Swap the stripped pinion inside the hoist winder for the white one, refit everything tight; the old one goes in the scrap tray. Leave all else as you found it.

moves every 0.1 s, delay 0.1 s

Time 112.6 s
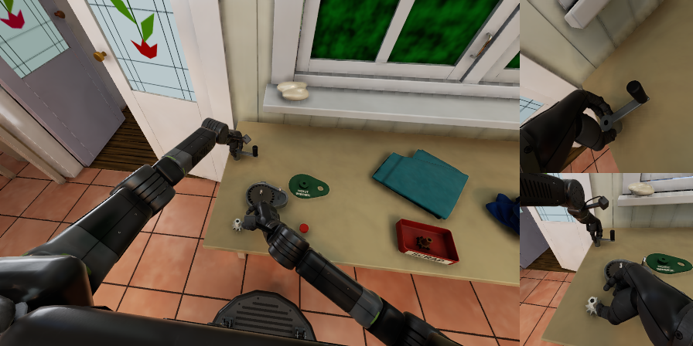C552 R489651324438577517526500596016t515525624i515569626m507543574r490540566l478539559e575629245 L474660405500600500471500404023t516472624i525435625m505434625r490457556l478458551e437595311 E507551

hold
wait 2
R501499499
hold
hold
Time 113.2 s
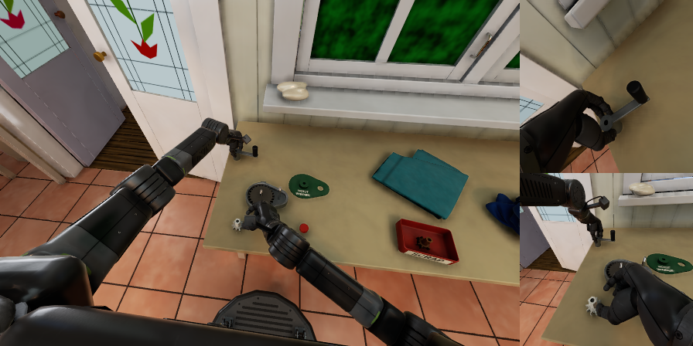C551 R489651324438577517526500597016t515525624i515569626m507543574r490540566l478539559e575629246 L474660405500600500471500404023t516472624i525435625m505434625r490457556l478458551e437595311 E507551

hold
R496507500
R490514501
R485519502
R484519504500500501500t500502500i500496499
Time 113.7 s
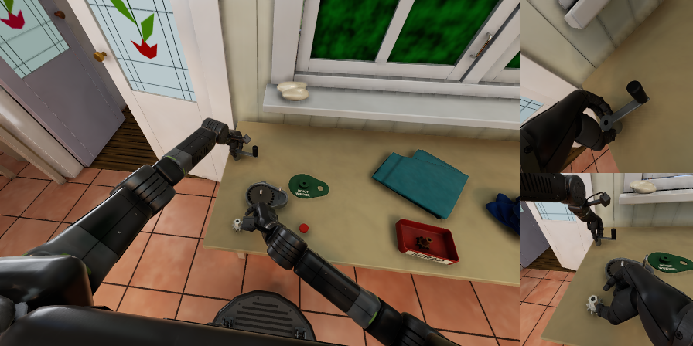C551 R487654324438577517526500597016t515525624i515569626m507543574r490540566l478539559e574629245 L474660405500600500471500404023t516472624i525435625m505434625r490457556l478458551e437595311 E507551

R487515503t500504501i500494500
R492510502t500504500
Rt499504500i500496500
R499501500t500505500i501494500
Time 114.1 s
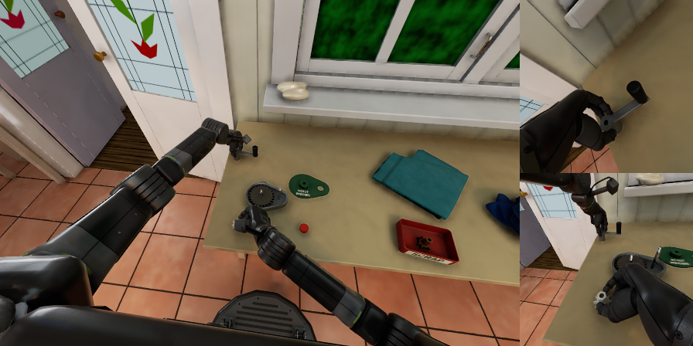C552 R482661325438576516525500597010t515528625i515564626m507543574r490540566l478539559e569631245 L474660405500600500471500404023t516472624i525435625m505434625r490457556l478458551e437595311 E507551

Ri501494500 Lt501472490i496513496m501515494
Rt500502500i500496500
Rt501507497i501493497r500500499
Rt501515495i502486494m500500497r500500497l500500498
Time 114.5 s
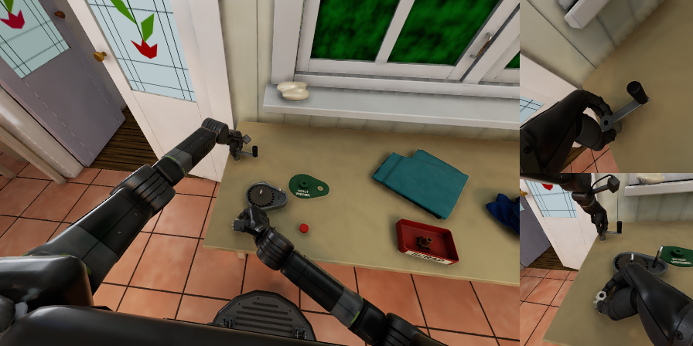C551 R481661326437576516526500597006t515530625i516560626m507543574r490540566l478539559e568631245 L474660405500600500471500404023t515472624i524434625m506434625r490457556l478458551e437595311 E507551

Rt502521493i503481492l501500497
R501493499m500500497r500500497
R501483499t502520493m500500497r500500497l501501498e503499505
R505470503500502500500m500500497r500500497l501500498e504498509
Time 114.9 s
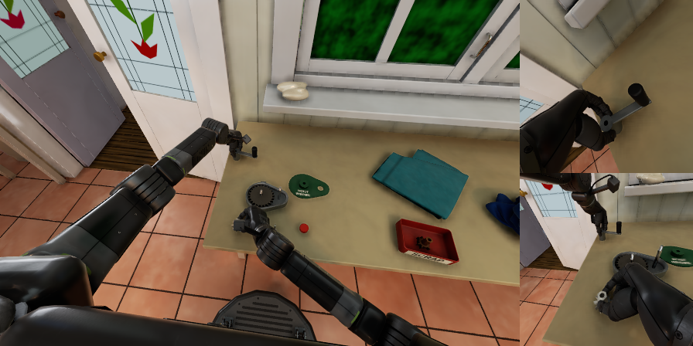C552 R482661326438576516526500597004t515532624i516559625m507544571r490540563l479539557e568631245 L474660405500600500471500404024t514473624i523434625m506433625r490457556l478458551e437595311 E507551

R512459508500504500500m500500497r500500497l500500498e504497512
R523457515500506500500e509495514
R534464523500506500500m500500497r500501497l500500498
R543475529500506500500
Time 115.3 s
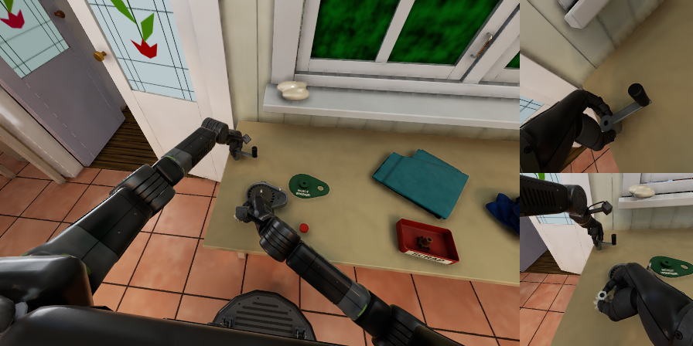C552 R486646329438576520530500595004t515532624i516559625m507544568r490540560l479540554e570629249 L474660405500600500471500404024t514473624i523434625m506433625r490457556l478458551e437595311 E507551

R548484533500505500500m500500497l500501498
R548490533500505500500
R547493532500505500500m500501498r499501499e526486512
R540494527500504500500 Lt504471489
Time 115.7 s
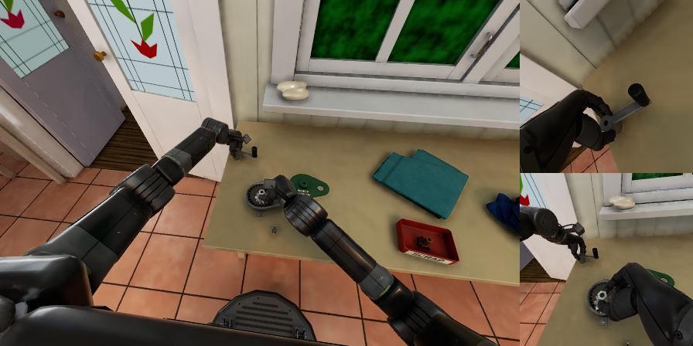C552 R504639341440576524537500593004t515532624i516559625m507544565r491541557l479540552e579625255 L474660405500600500471500404024t514473624i523434625m506433625r490457556l478458551e437595311 E507551

R530495520501503500500m500501498l500501499
R518497511r500501499
R507497504500501500500
hold
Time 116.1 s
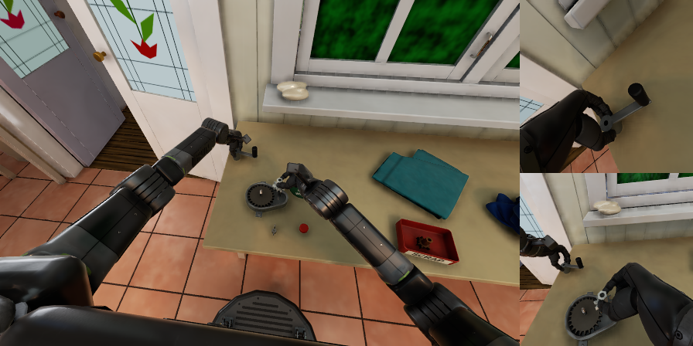C552 R517637350441576527541500591005t515532624i516559625m507545563r490542557l478541551e586621257 L474660404500600500471500404024t515473624i523434625m506434625r490457556l478458551e437595311 E507551

hold
hold
hold
R500500499
R500501500501502499500
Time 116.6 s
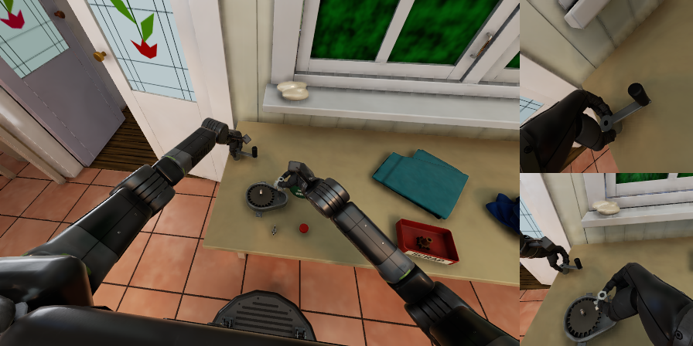C552 R517637351441576527542500591005t515532624i516559625m507545563r490542556l478542551e586621258 L474660404500600500471500404024t515473624i523434625m506434625r490457556l478458551e437595311 E507551

R500502500501503499500
R500502499501503500500
R500503499
R500504499
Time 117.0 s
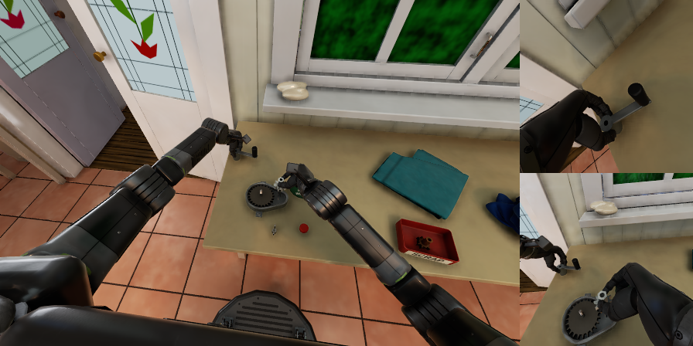C552 R517638351443576529545499589005t515532624i516559625m507545563r490542556l478542551e585622257 L474660404500600500471500404024t515473624i523434625m506434625r490457556l478458551e437595311 E507551

R500505499
R500505499
R500505499
R500505499
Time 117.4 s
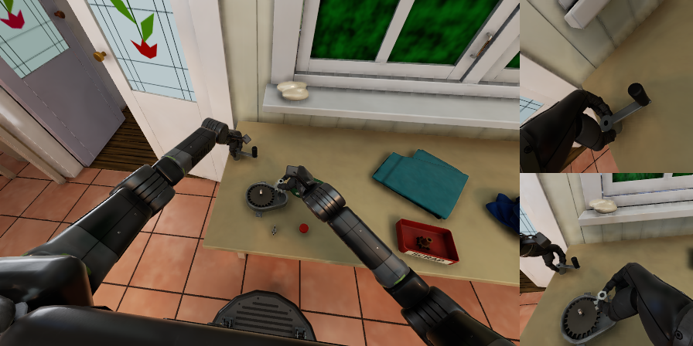C552 R517641351443576530545499589005t515532624i516559625m507545563r490542556l478542551e585623256 L474660405500600500471500404024t515473624i523434625m506434625r490457556l478458551e437595311 E507551

R500505499
R500505500
R500505500
R500505499
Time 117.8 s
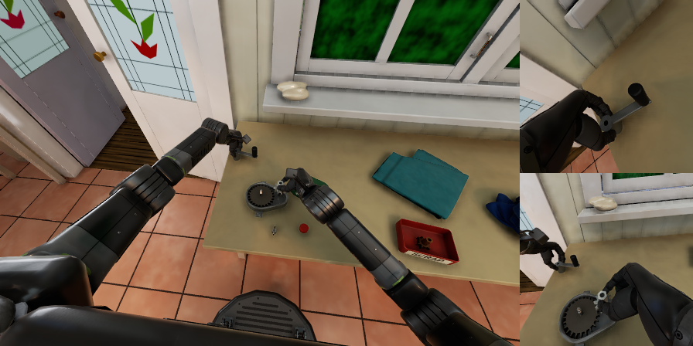C552 R517643351443576529545499589005t515532624i516559625m507545563r490542556l478542551e584623255 L474660405500600500471500404024t515473624i523434625m506434625r490457556l478458551e437595311 E507551

R500505499
R500505499
R500505499
R500505499
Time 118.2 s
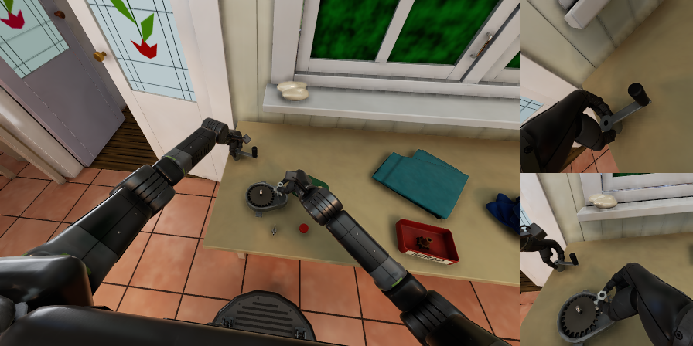C552 R517646351443576530545499589005t515532624i516559625m507545563r490542556l478542551e584624254 L474660405500600500471500404024t515473624i523434625m506434625r490457556l478458551e437595311 E507551

R500505499
R500505499
R500505499 Lt505471490
R500505500
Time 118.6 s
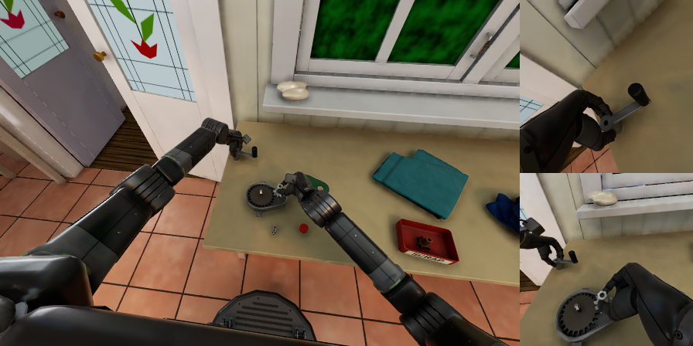C552 R517648351443576530545499589005t515532624i516559625m507545563r490542556l478542551e583624253 L474660405500600500471500404024t515473624i523434625m506434625r490457556l478458551e437595311 E507551

R500505500
R500505499
R500505499
R500505499
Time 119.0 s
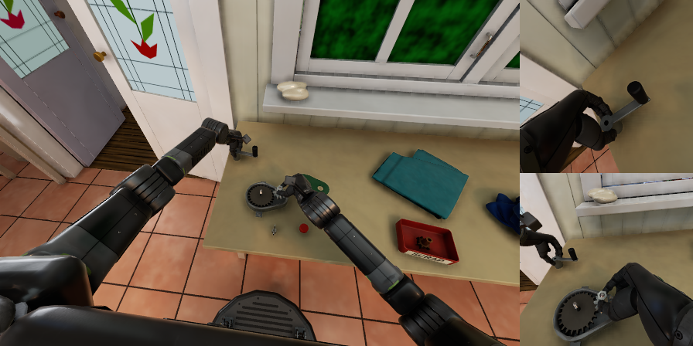C552 R517651351442576529545499589005t515532624i516559625m507545563r490542556l478542551e583624253 L474660405500600500471500404024t516473624i523434625m506434625r490457556l478458551e437595311 E507551

R500505499
R500505499 Lt502471489i498514495
R500505499
R500505499
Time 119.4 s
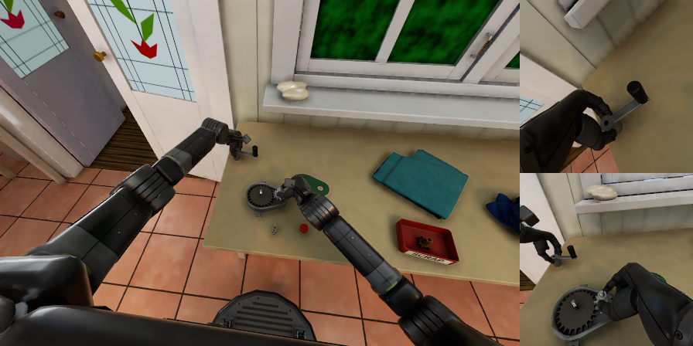C552 R517653351443576530545499589005t515532624i516559625m507545563r490542556l478542551e582625252 L474660405500600499471500404024t516473624i523434625m506434625r490457556l478458551e437595311 E507551

R500505499
R500505499
R500505499
R500504499
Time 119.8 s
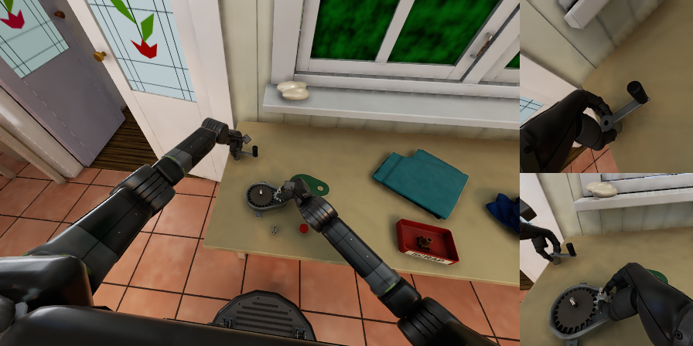C552 R517656351443576529545499589005t515532624i516559625m507545563r490542556l478542551e582625251 L474660405500600499471499404024t516473624i523434625m506434625r490457556l478458551e437595311 E507551

R500504500
R500505500
R500506499
R500505499 Lt501472490
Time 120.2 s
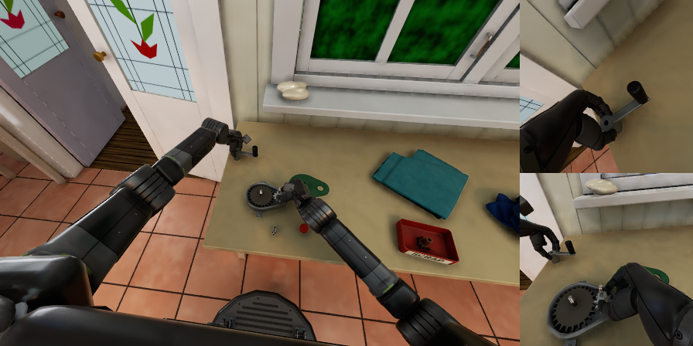C552 R517658351443576529545499589005t515532624i516559625m507545563r490542556l478542551e581626251 L474660405500600499471499404024t516473624i523434625m506434625r490457556l478458551e437595311 E507551

R500505499
R500505499
R500505499
R500505499
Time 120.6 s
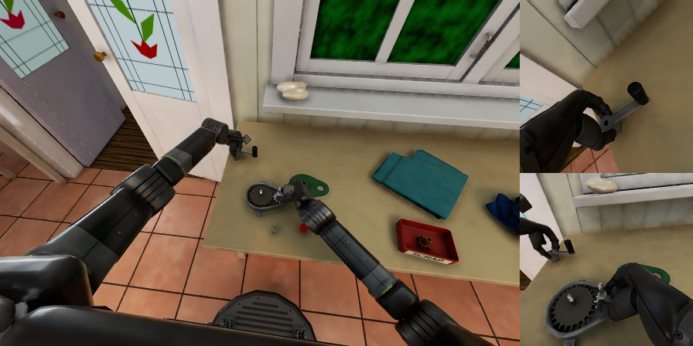C551 R517659351442576530545499589004t515533624i516559625m507545563r490542556l478542551e581626251 L474660405500600499471499404024t515473624i523434625m506434625r490457556l478458551e437595311 E507551

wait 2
R500505499t501510497i502490497
R500506499t499500500i500499500
R500505499t500499500i500501500
Rt500499500i500502500
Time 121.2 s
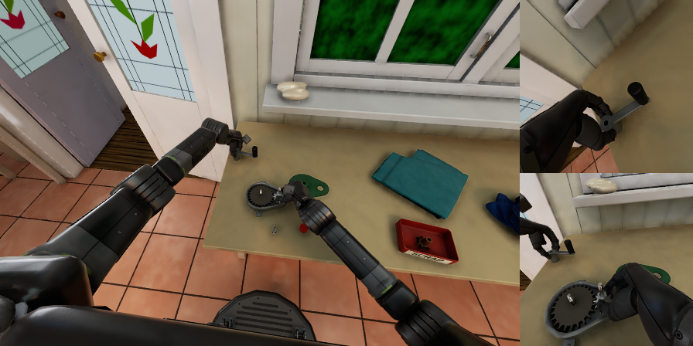C551 R517659351442576530545499589006t516531624i516560625m507545563r490542556l478542551e581626251 L474660405500600500471500404024t515473624i523434625m506434625r490457556l478458551e437595312 E507551

Rt500498500i500502500
R499502499t499498500i499503500
R500498499t499493500i499508500m500499504r500500503l500499501
R500495499t499495500i499507500r500499504l501498505
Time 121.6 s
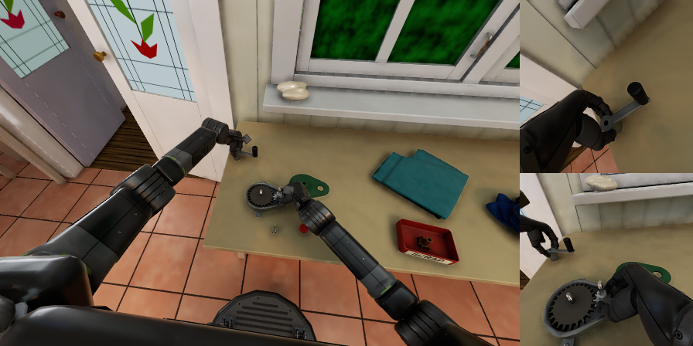C552 R517661351443576530545499589009t516529624i516562625m507545562r490542556l478542551e580626250 L474660405500600499471499404024t515473624i523434625m506434625r490457556l478458551e437595311 E507551

R500488499t500497500m499499508r500497505l500499504
R500479499i500501500m499499507r500499506l500499503
R500470500m499500506l500500502
R501466500t500497500i500502500m500500503r500501503
